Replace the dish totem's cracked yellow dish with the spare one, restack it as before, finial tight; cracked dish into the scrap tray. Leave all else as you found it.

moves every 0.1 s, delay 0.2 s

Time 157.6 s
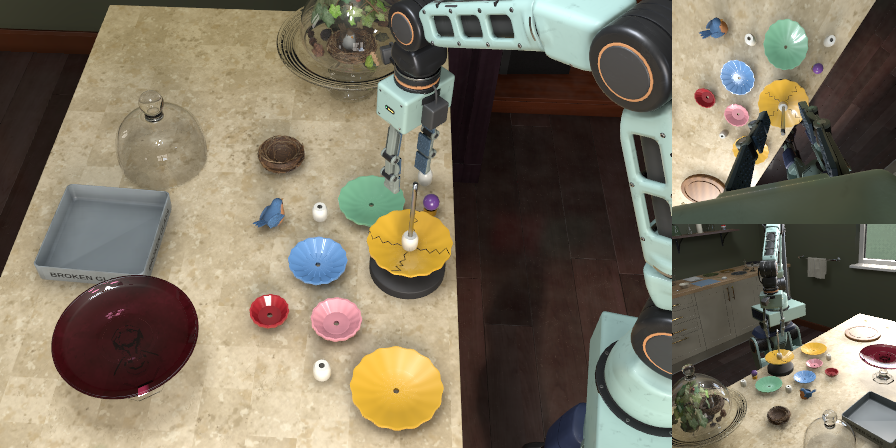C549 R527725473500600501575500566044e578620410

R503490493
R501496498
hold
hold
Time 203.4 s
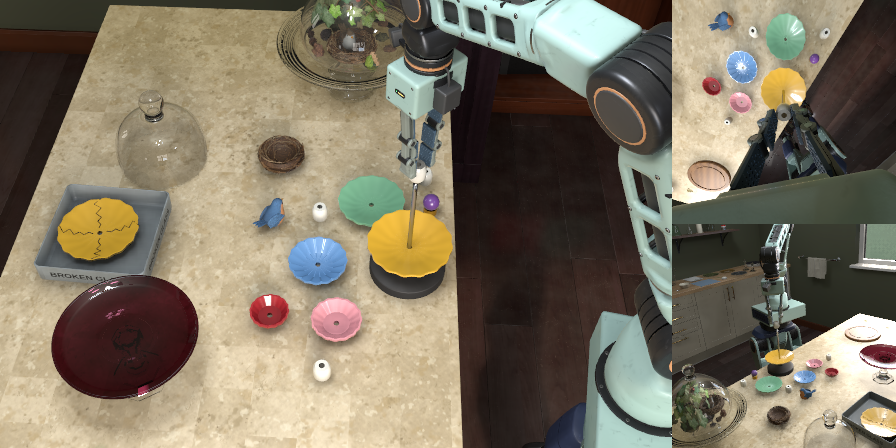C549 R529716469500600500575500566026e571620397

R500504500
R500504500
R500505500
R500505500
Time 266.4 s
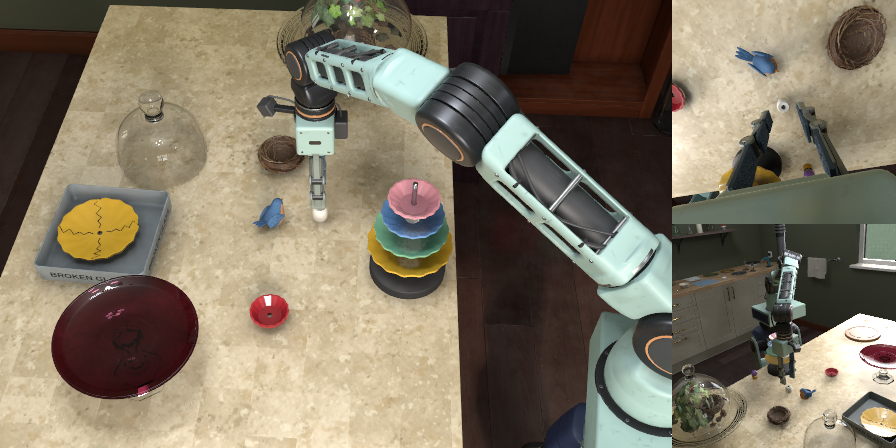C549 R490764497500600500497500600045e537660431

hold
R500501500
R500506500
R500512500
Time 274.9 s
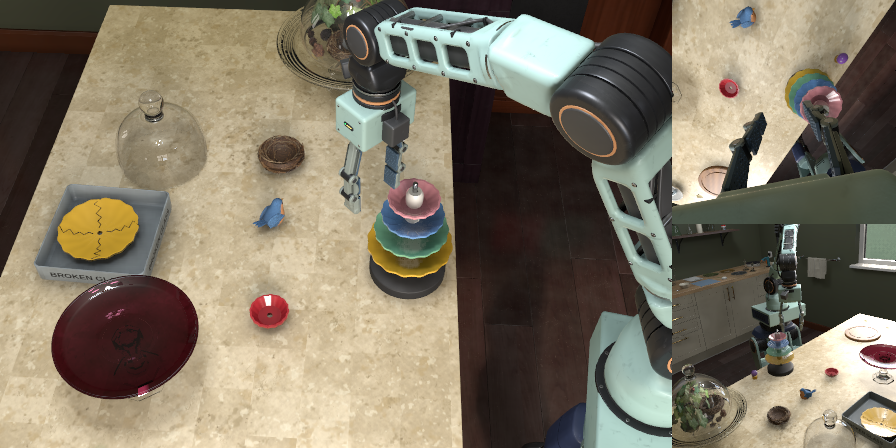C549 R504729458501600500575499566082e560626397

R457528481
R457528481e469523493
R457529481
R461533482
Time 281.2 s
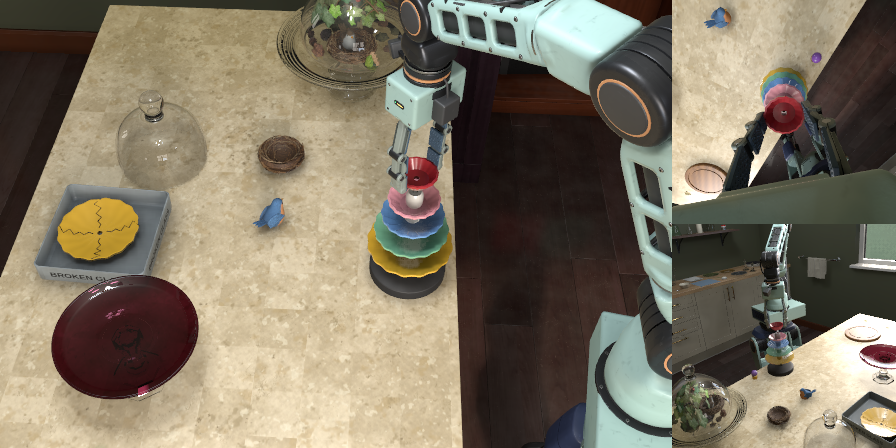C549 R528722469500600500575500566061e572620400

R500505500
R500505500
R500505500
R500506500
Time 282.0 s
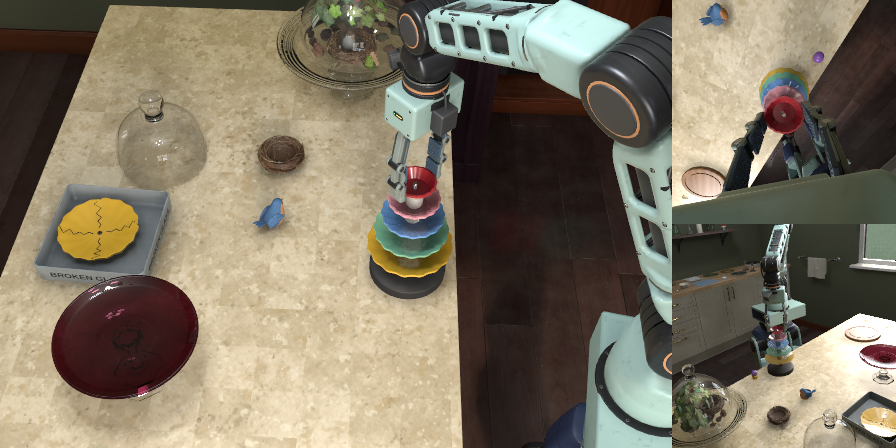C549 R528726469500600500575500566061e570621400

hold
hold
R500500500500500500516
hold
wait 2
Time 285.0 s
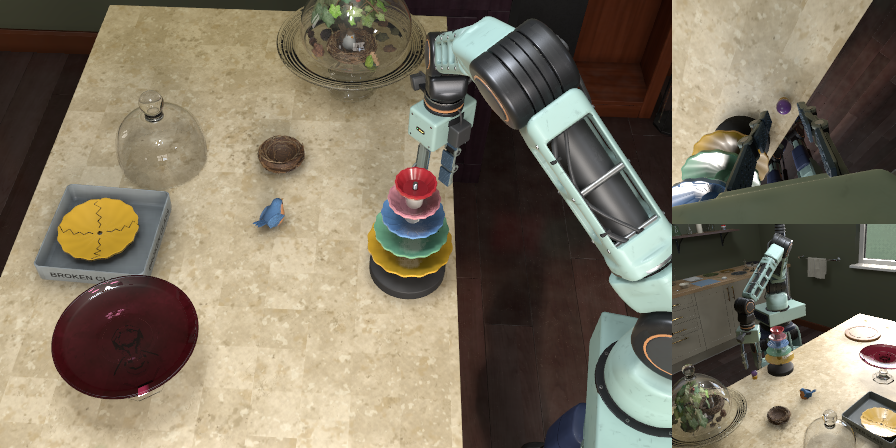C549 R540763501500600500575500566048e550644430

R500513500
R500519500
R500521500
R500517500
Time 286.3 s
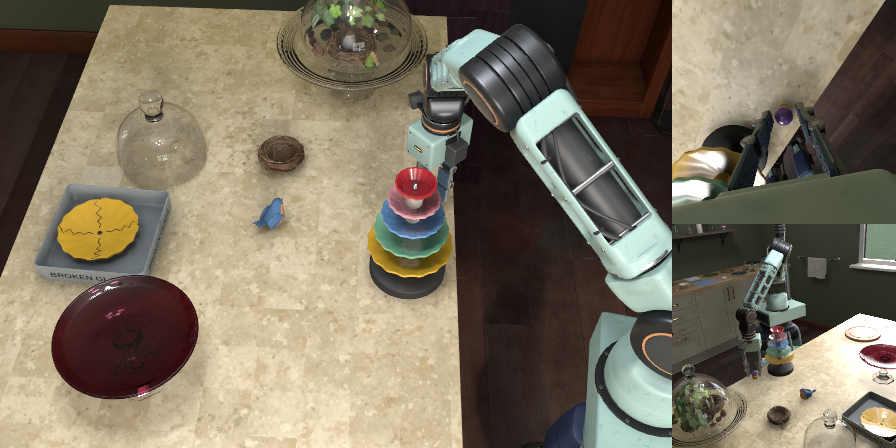C549 R540774501500600500575500566030e548648434

hold
hold
R500500500500500500504
hold
hold
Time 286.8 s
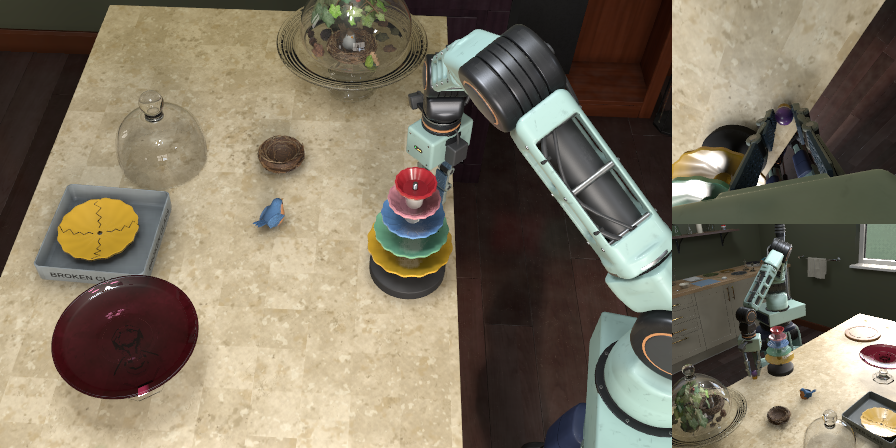C549 R540774501500600500575500566029e548648434

hold
hold
R500491500
R500481500
R500468500
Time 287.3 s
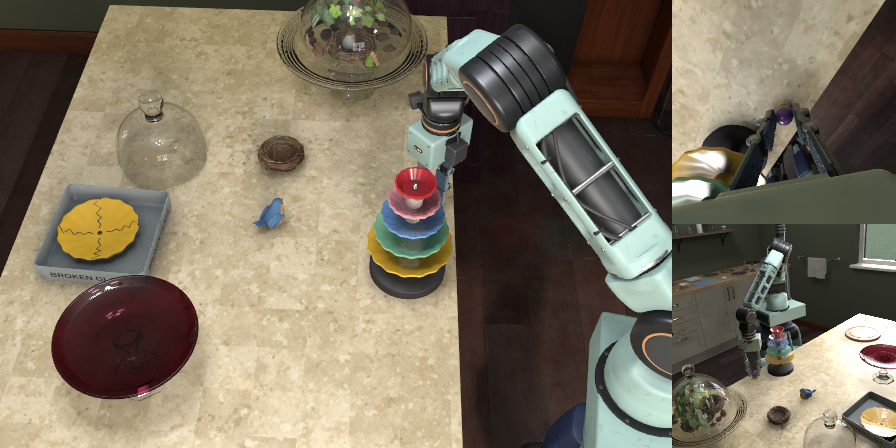C549 R540772501500600500575500566029e549648433

R499458500
R500449500
R500446500e511481482
R499445499
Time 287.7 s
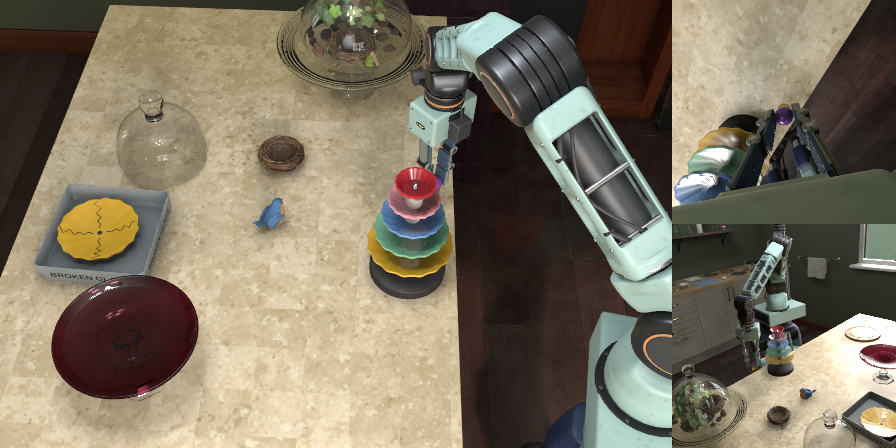C549 R540755501500600500575500566029e553639427

R498446497
R497447491
R494449483
R489458471
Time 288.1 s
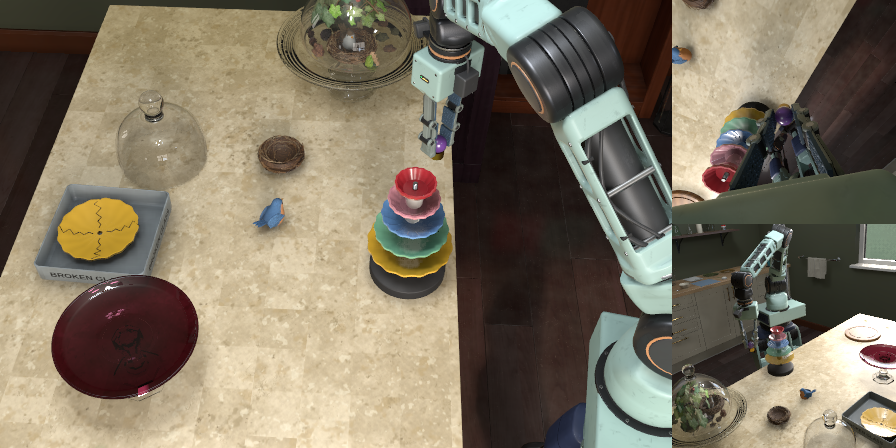C549 R539730499500600500575500566029e560631419

R486468462
R484481456
R483490455e516487472
R485497460
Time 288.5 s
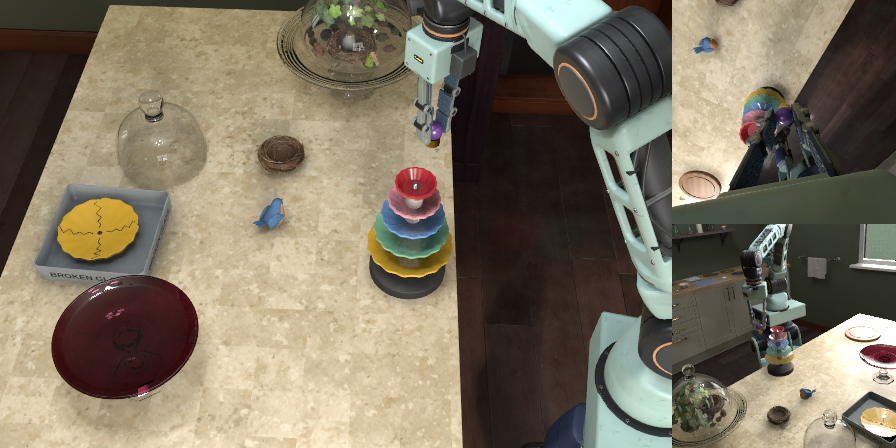C549 R534716484500600501575500566029e569623406

R488501469
R493505481
R497507490
R498506496
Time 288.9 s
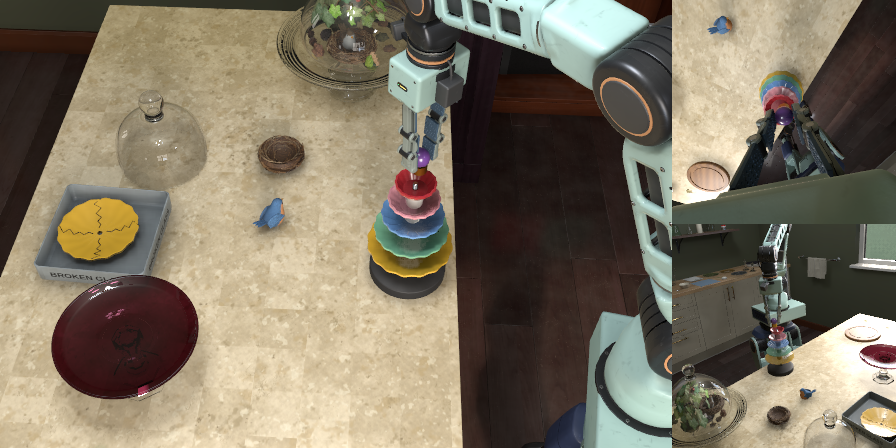C549 R529716469500600500575500566029e574620399

hold
hold
hold
hold
R500501500
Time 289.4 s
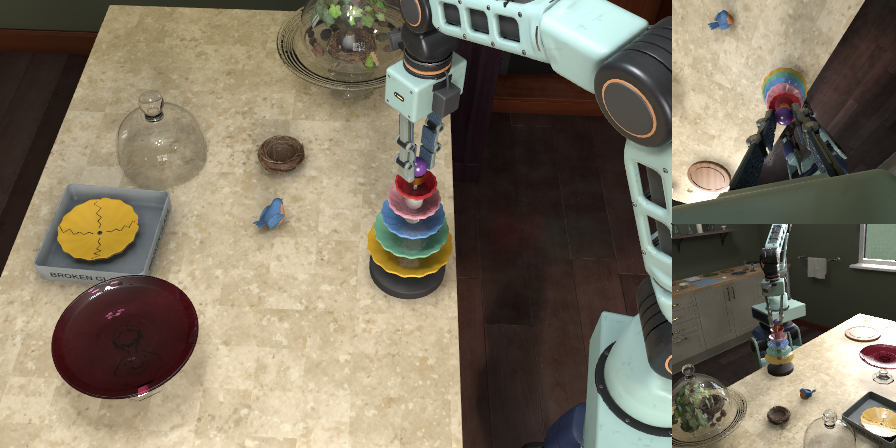C549 R528717469500600500575500566029e574620399

R500502500
R500504500
R500504500
R500504500
R501505500
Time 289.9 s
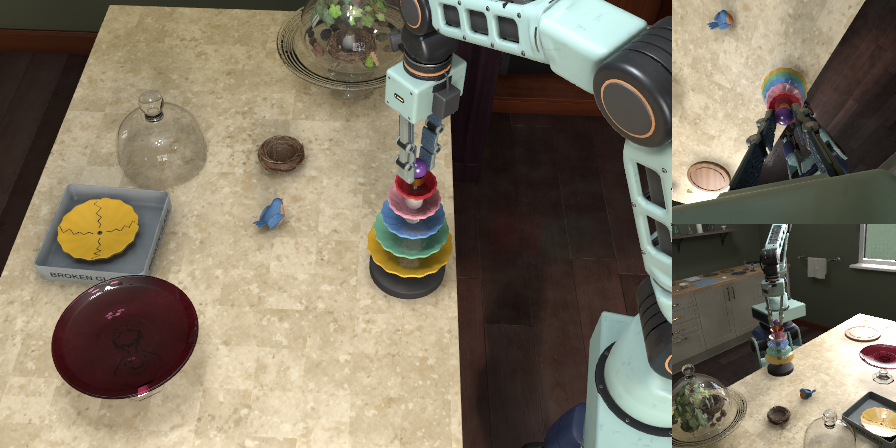C549 R528719469500600500575500566029e573620399

R501505500
R500504500
R500504500
R500504500
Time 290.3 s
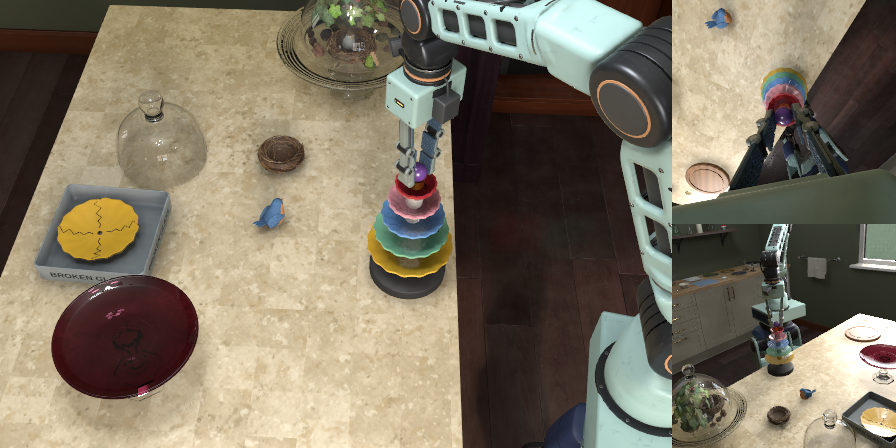C549 R528721469500600500575500566029e572620399

R500500500
hold
hold
hold
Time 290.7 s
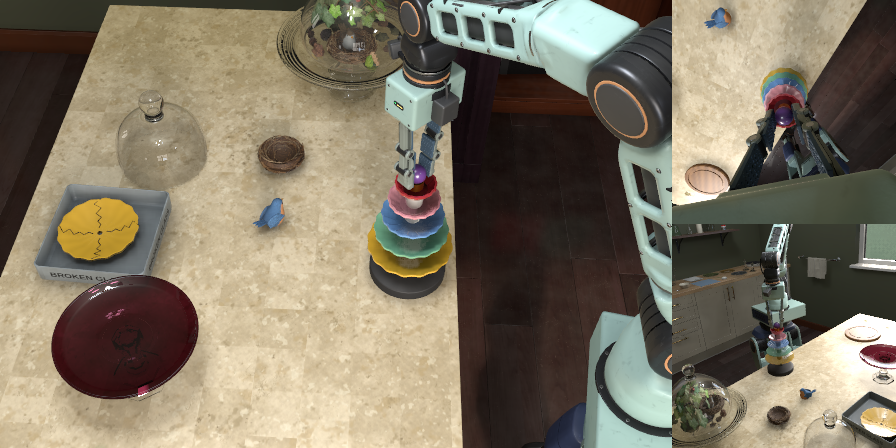C549 R528721469500600500575500566029e572620399

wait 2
R500500500500524500500
R500500500500548500500
R500500500500557500500
R500500500500557500500
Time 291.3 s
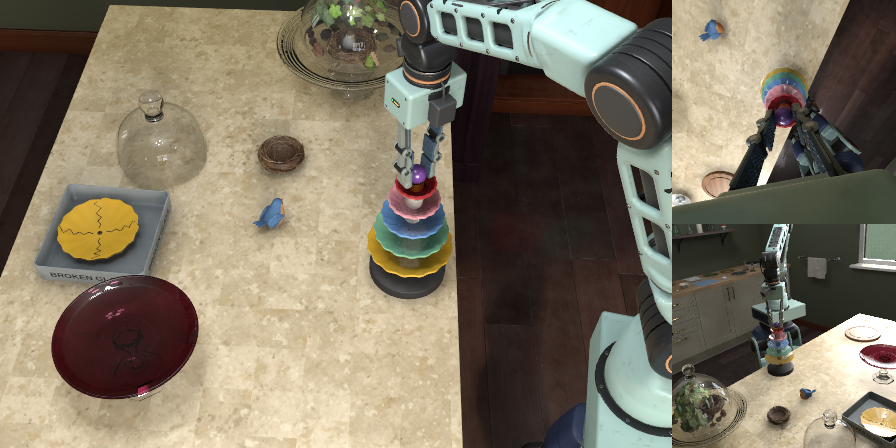C549 R528721469500600500593500536029e570621398

R500500500500557500500e484506489
R500500500500557500500
R500500500500557500500
R500500500500557500500
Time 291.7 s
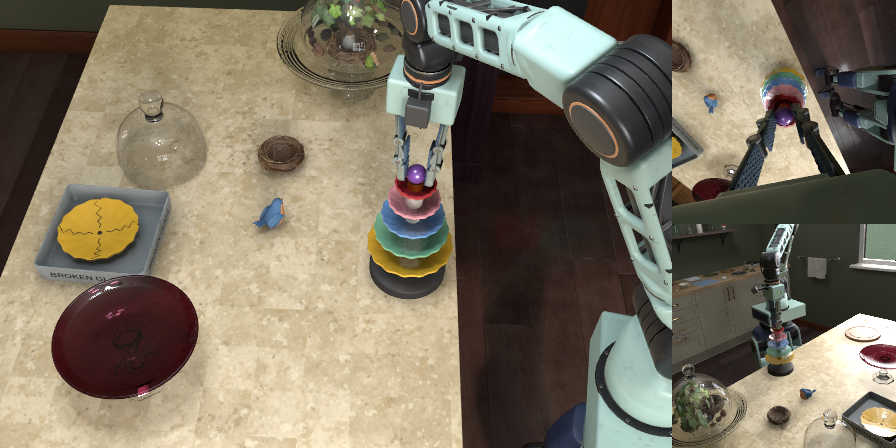C549 R529721469500600500588500452029e564623394

R499500500501557500500e477513486
R499500500501557500500
R499499500500557500500
R499499500500557500500
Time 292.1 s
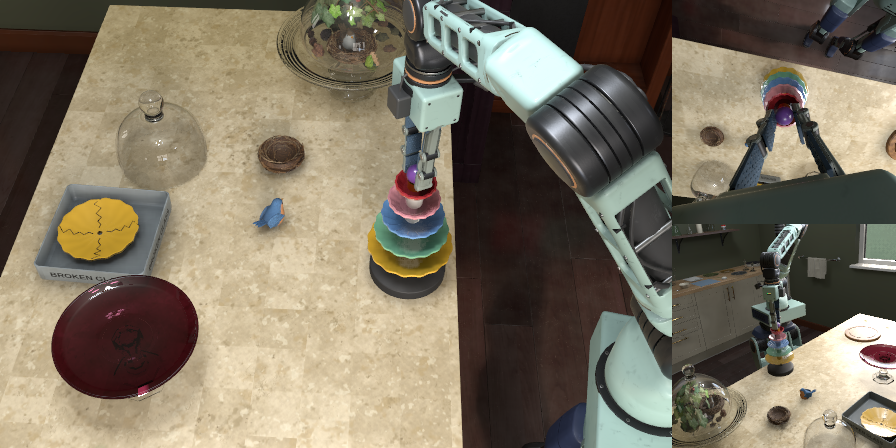C549 R529722469500600500520500402029e555629389

R499499501500556499500
R499499501500553499500
R499499501501533500500
hold
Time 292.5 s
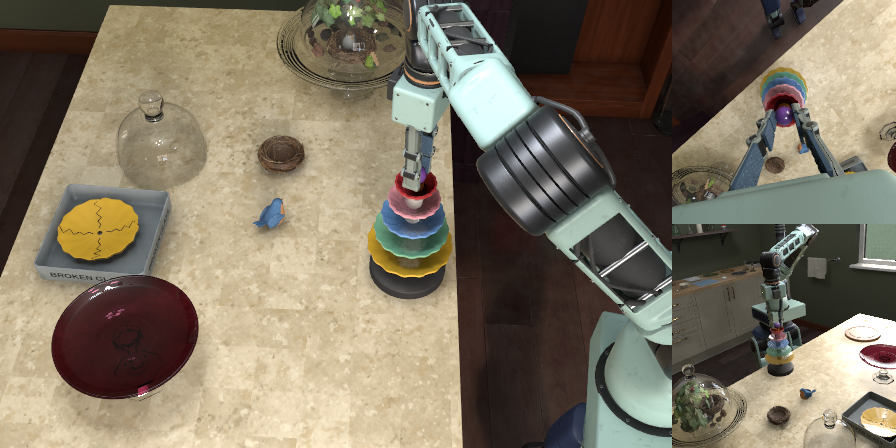C549 R529722469500600499435500424029e545637384

Re497503499
hold
hold
R500500500500500500500
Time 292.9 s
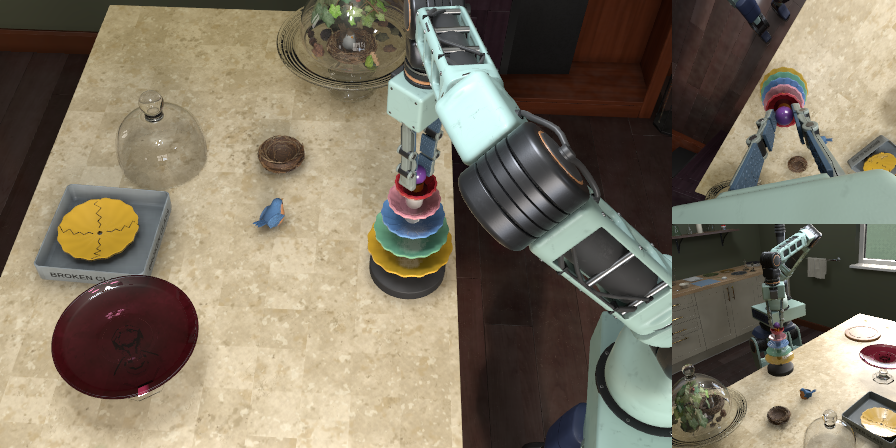C549 R529722469500600500432500426029e543638383

hold
hold
hold
R500500500500499500510
hold
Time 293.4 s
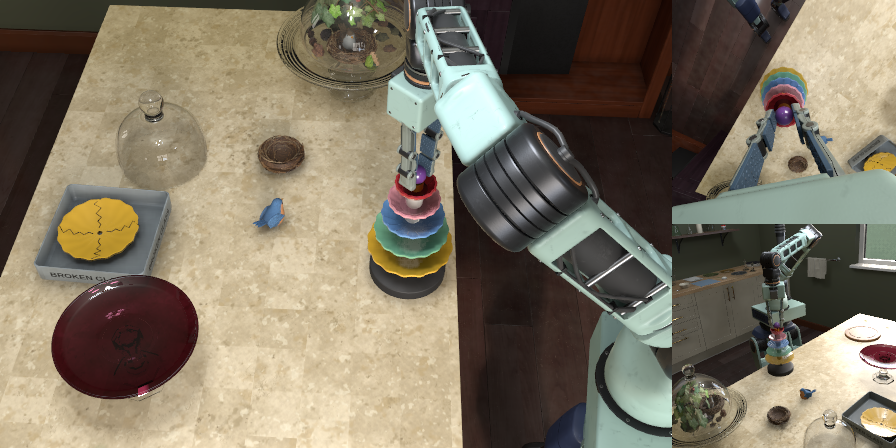C549 R529722469500600500432500427029e543638383

R500500500500500500500
hold
R500500500500499500500
R500500500500480500500
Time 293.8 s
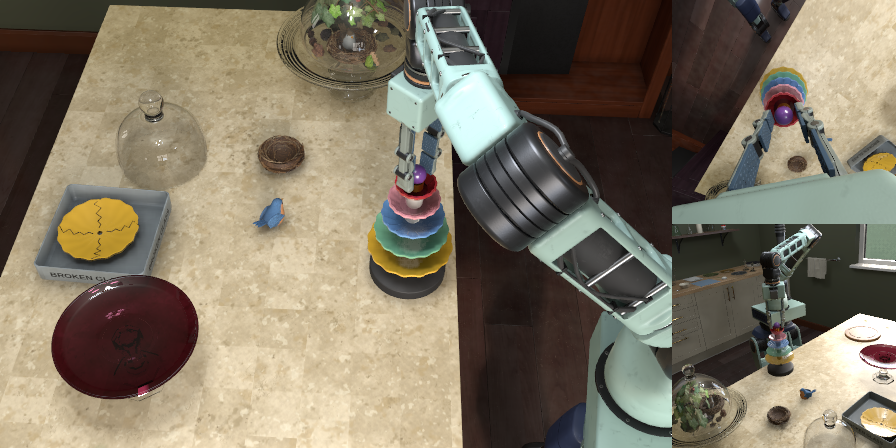C549 R528722469500600500432500426039e543638383

R500500501500457500500
R500499501500446500500
R500499501500444500500
R500500500500443500500
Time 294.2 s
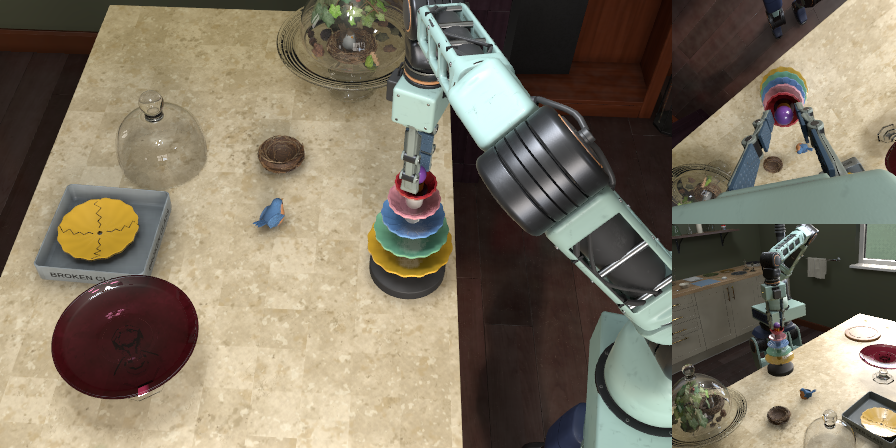C549 R529722469500600499479499402039e550632386

R500500500500443500500e522486510
R500500500500444500500
R500500500500443500500
R501500500500443500500
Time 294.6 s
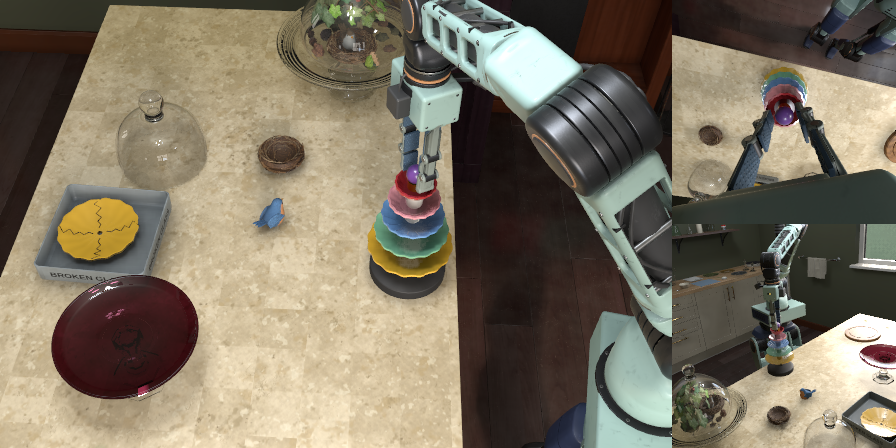C549 R528722469500600500569499428039e560626392

R501500500500443500500
R500500499500444500500
R499500500500443500500e512495507
R500500500500443500500
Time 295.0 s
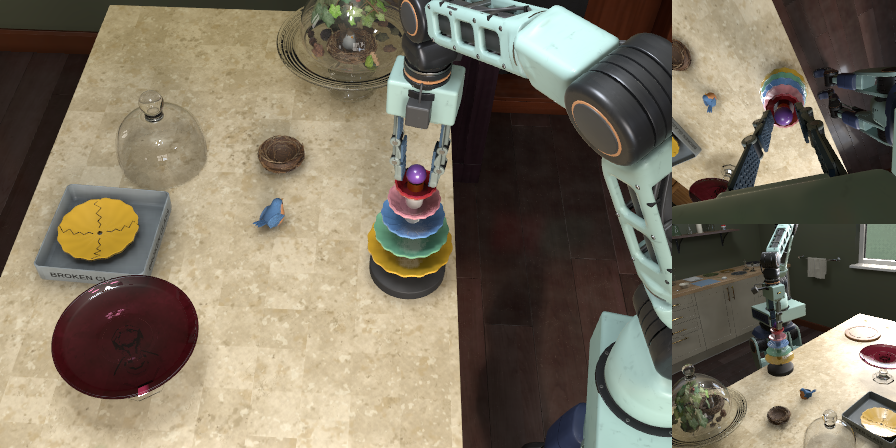C549 R529722469500600500600500496039e568622397

R500500500500444500500
R501500500500443500500
R500500500500443500500
R500500500500443500500
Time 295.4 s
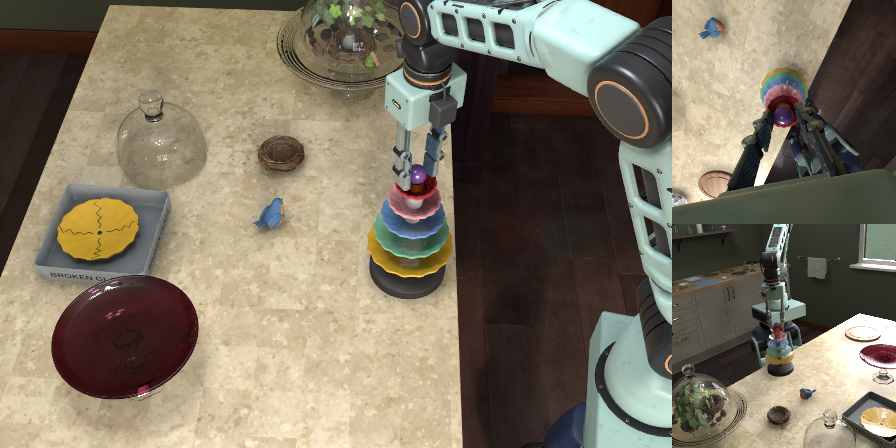C549 R529721469500600500568500573039e573620400

R500500500500443500500
R500500500500443500500
R500500500500443500500
R500500500500443500500e502500502
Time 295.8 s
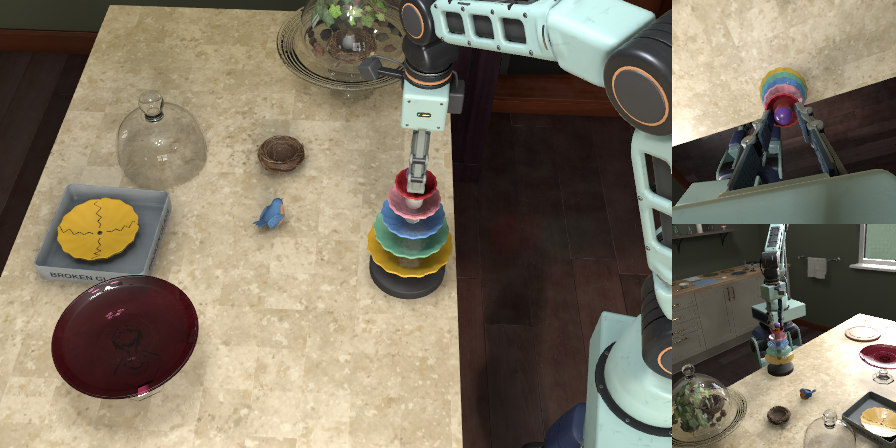C549 R529722469500600500477500597039e577619403

R500500500500443500500
R500500499500443499500
R500500500500444500500
R500500500500443500500
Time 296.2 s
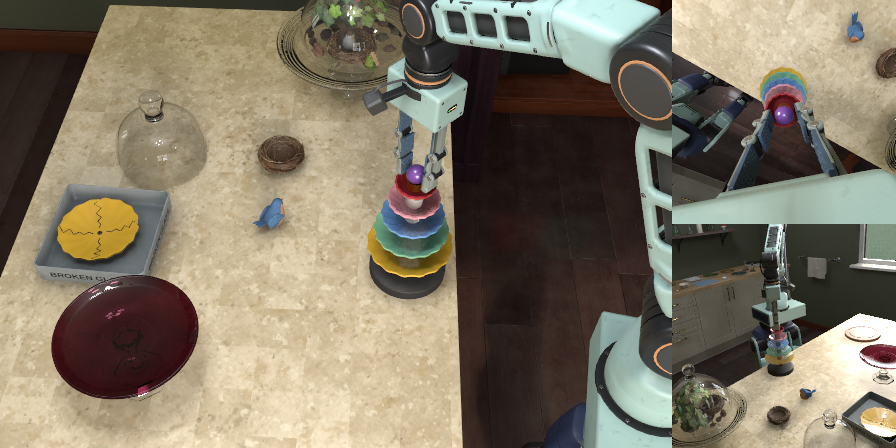C549 R529722469500600500411500546039e578619404

R501500500500444500500
R500500500500459500500
R500500500500479500500
R500500500500488500500
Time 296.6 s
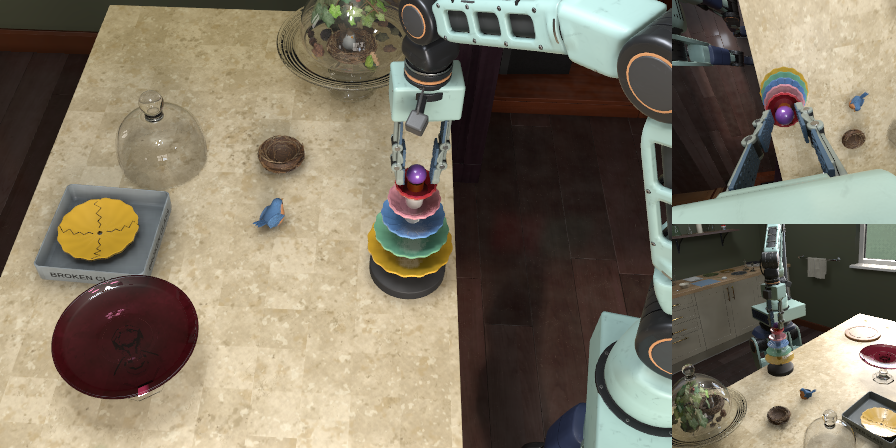C549 R529721469500600500402500478039e580619406

R500500500500491500500
R500500500500491500500
R500500500500491500500
R500500500500491500500
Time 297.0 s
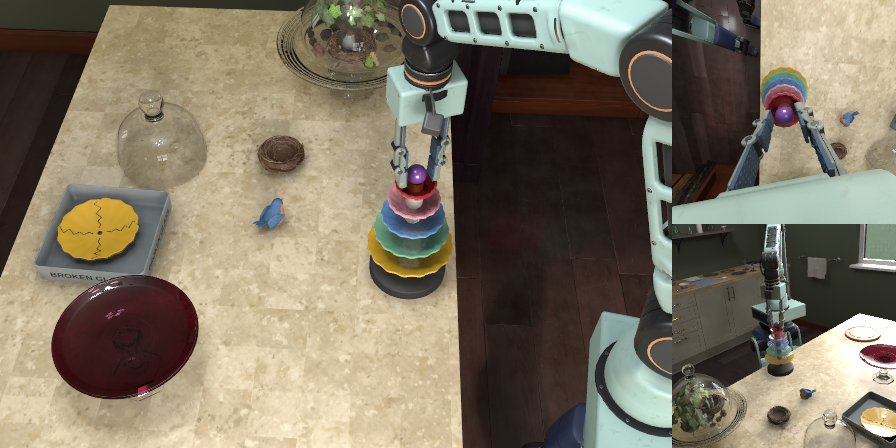C549 R529721469500600500406500466039e580619406

R500500500500491500500
R500500500500491500500
R500500500500491500500
R500501500500491500500e507499506
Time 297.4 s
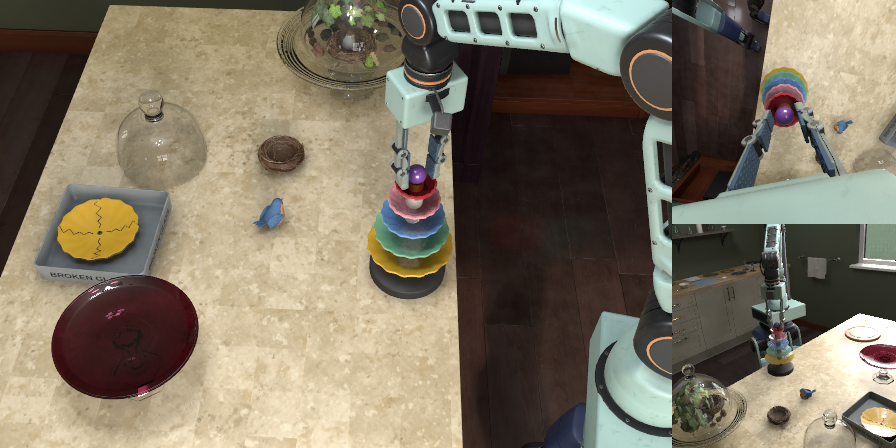C549 R529721469500600500413500451039e581619406

R500500500500491500483e513499512
R501499501500494500500
hold
hold
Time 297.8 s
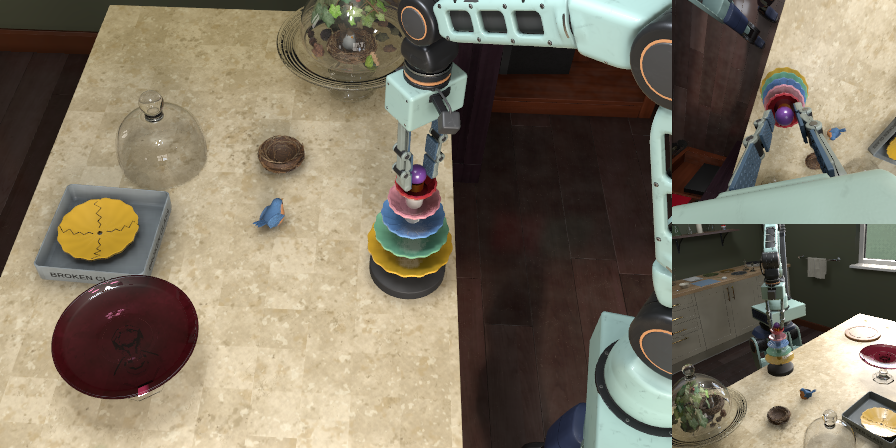C549 R529722469500600500418500442030e584618409

R501499500500501500500
R501500500500519500500
R501500500500542500504
R501500500500555500500
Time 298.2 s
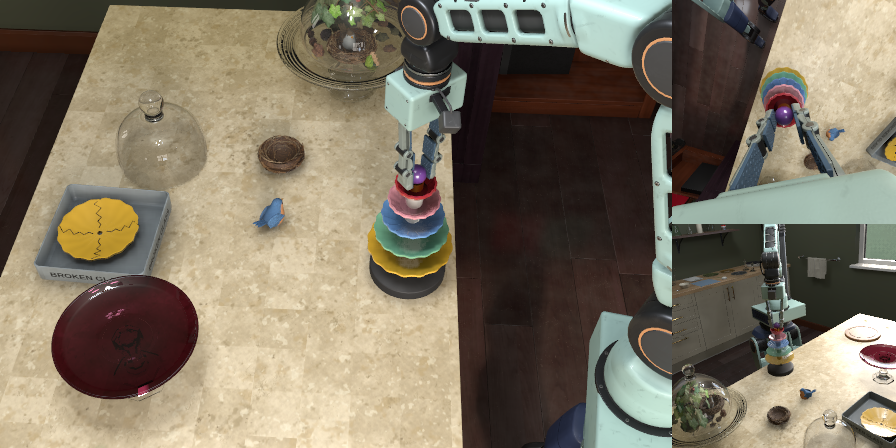C549 R529722469500600500413500451029e584618409

R501500500500558500500
R501500500500558500500
R501500500500558500500
R501500500500558500500
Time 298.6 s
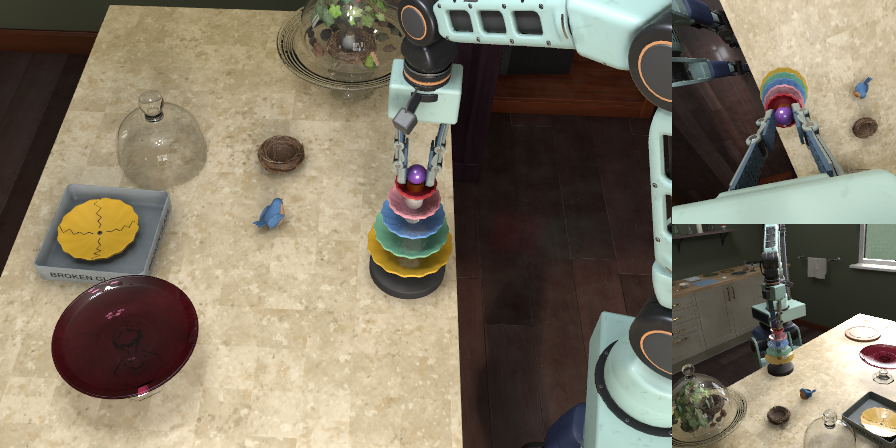C549 R528722469500600500410500543029e583618408

R501500500500558500500
R501500500500558500500
R502500500500558500500
R502500500500558500500
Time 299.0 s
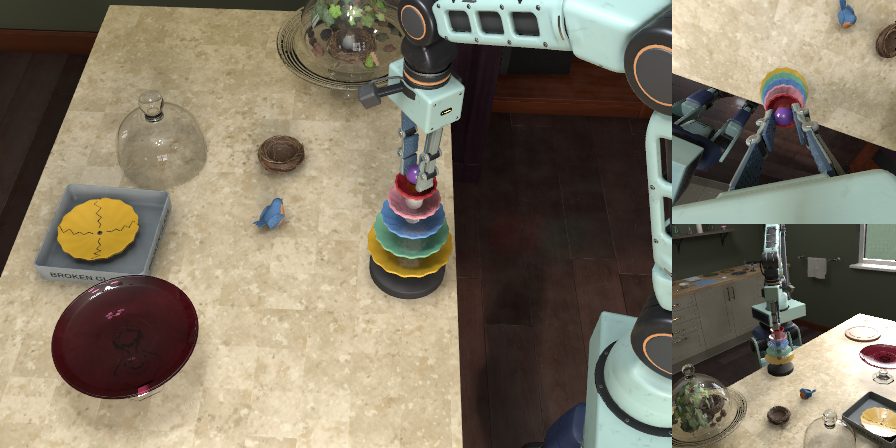C549 R528722469500600500474500597029e581619407

R502500500500558500500
R502500500500558499500
R502500500500557499500
R502500500500557500500
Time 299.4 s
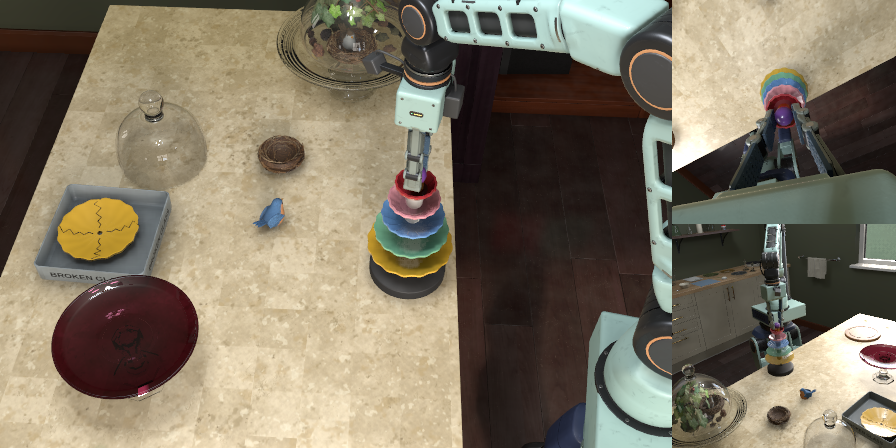C549 R528722469500600500549500587029e580619406

R502500500500558500500
R501500499500558500500
R501500499500558500500
R501500499500557500500
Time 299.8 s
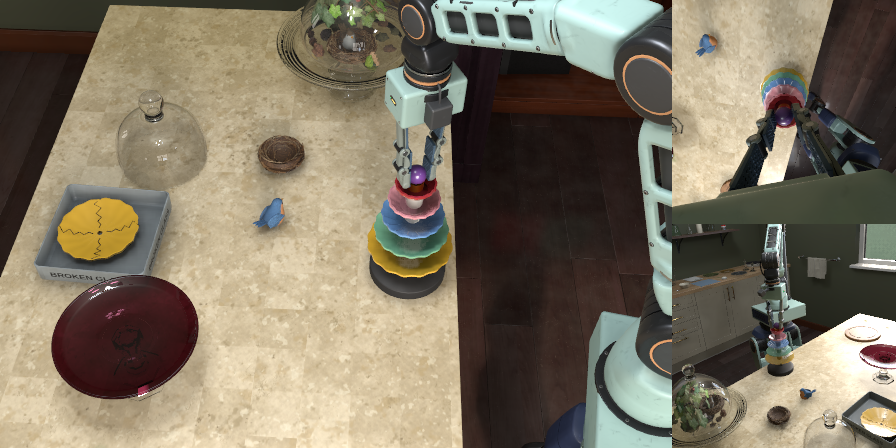C549 R528722469500600500598500520029e579619404

R501500499500558500500
R501500499500557500500
R501500500500558500500
R501500500500557500500
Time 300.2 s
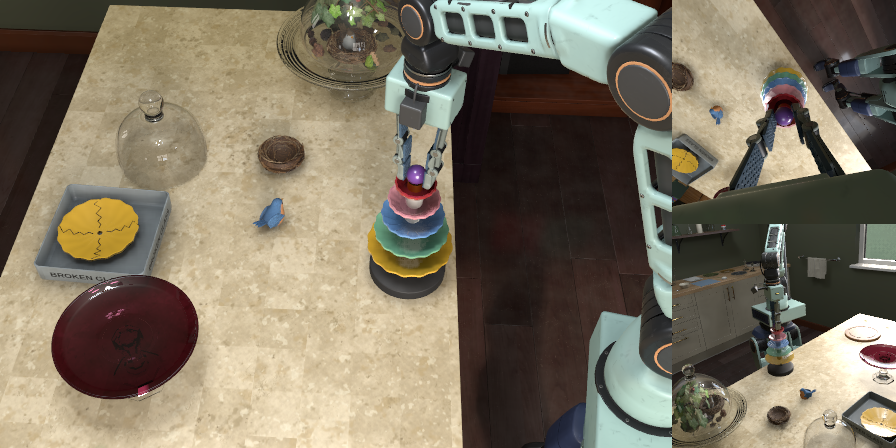C549 R529722469500600500571500430029e577619403

R501500500500557500500
R501499500500558500500
R501499500500558500500
R501499500500556500500
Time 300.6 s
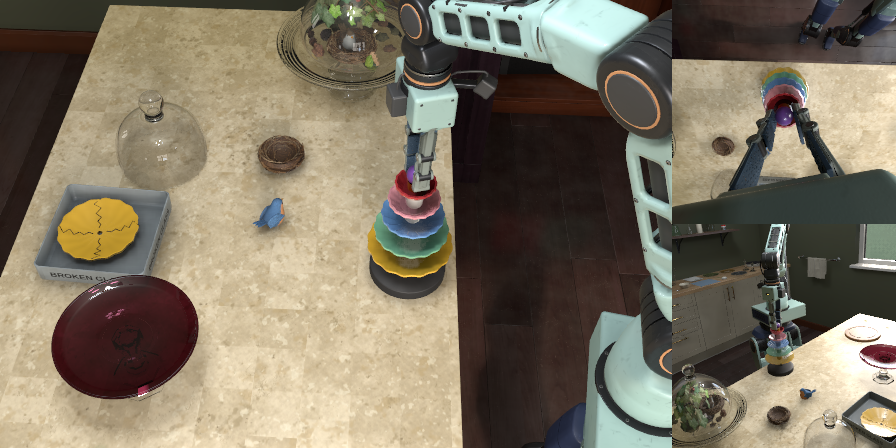C549 R529722469500600500503500400029e574620401

R501499500500555500500
R501499500500538500500
R501499500500515500500
hold
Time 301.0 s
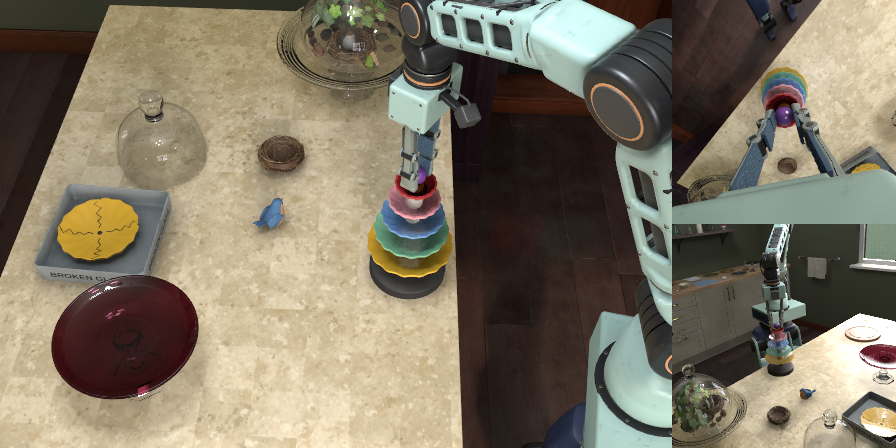C549 R529722469500600500434500425029e571621398

hold
R501499501500500500510
hold
R500500500
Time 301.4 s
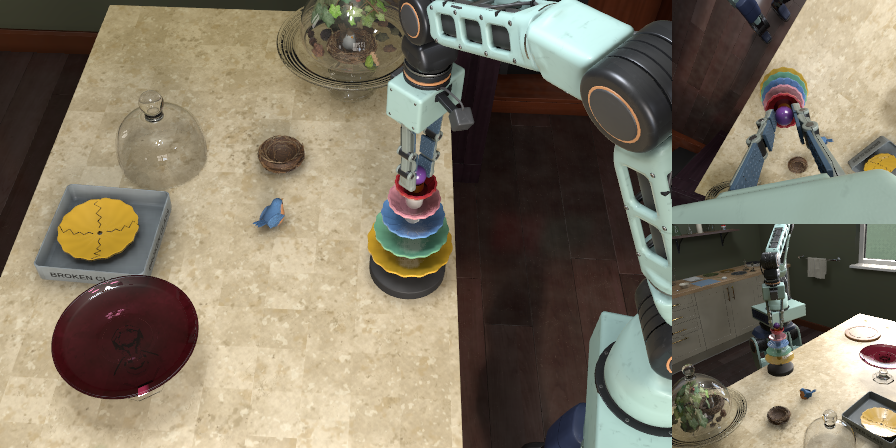C549 R529722469500600500432500427036e571621398

hold
R499500499500490500500
R500500500500468500500
R500500500500451500500
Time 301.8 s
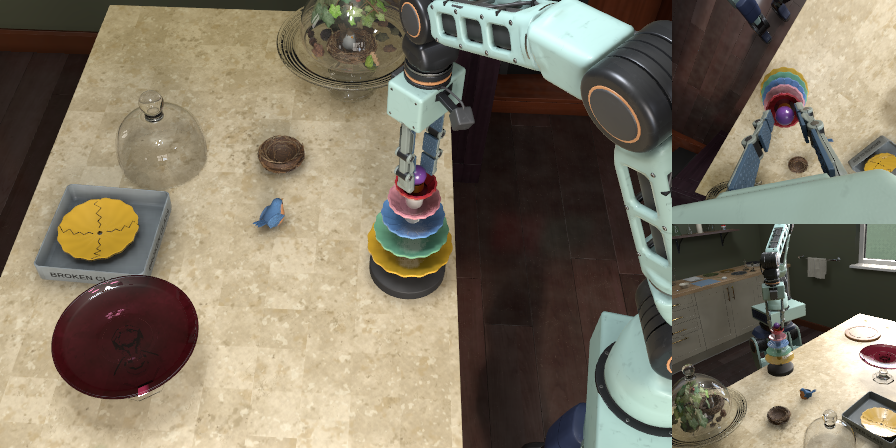C549 R529722469500600500442500418039e571621399

R500500500500445500500
R500500500500443500500
R500500500500443500500
R500500500500443500500
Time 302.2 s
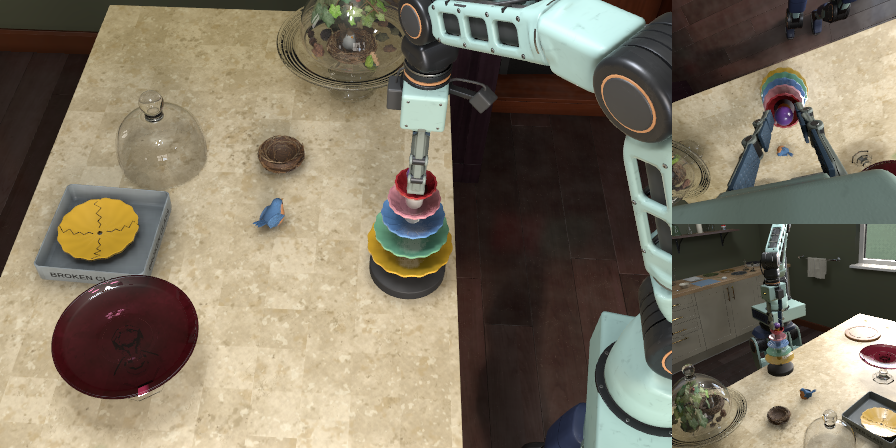C549 R529722469500600500522500402039e574620401

R500500500500443500500
R500500500499444500500
R500500500499443500500
R500500500500443500500
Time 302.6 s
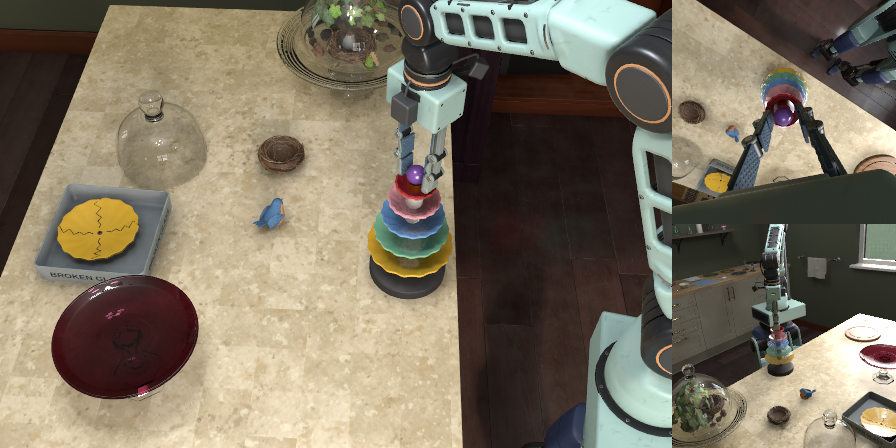C549 R529722469500600500583500444039e577619403

R500500500500443500500
R500500500500443500500
R500500500500443500500
R500500500500442500500
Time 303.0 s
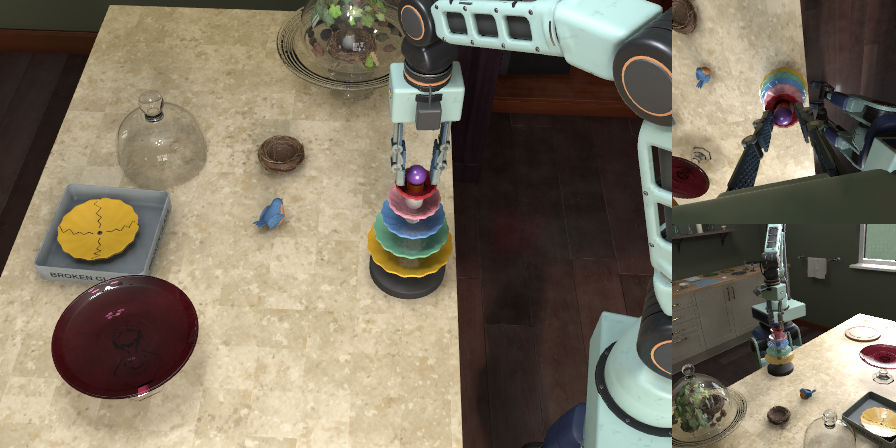C549 R529722469500600500596500527039e579619405

R500500500500443500500
R500500500500443500500
R500500500500443500500
R500500500500443500500
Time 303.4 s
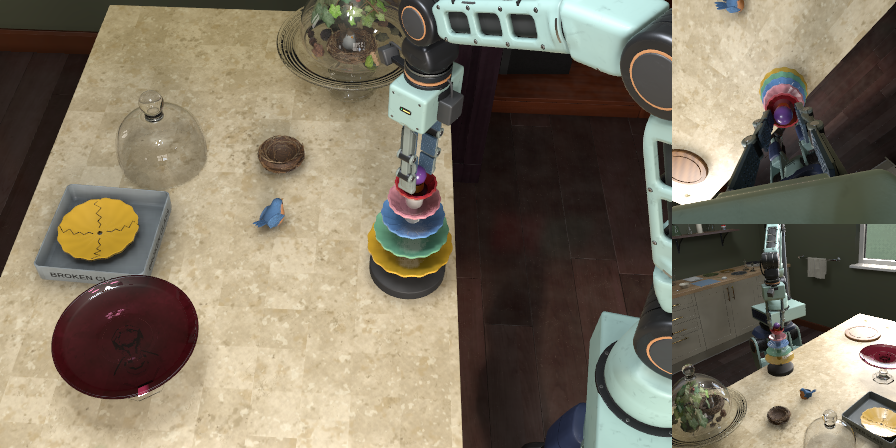C549 R529722469500600500531500595039e581619406

R500500500500443500500
R500500500500443500500
R500500500500443500500
R500500500500443500500
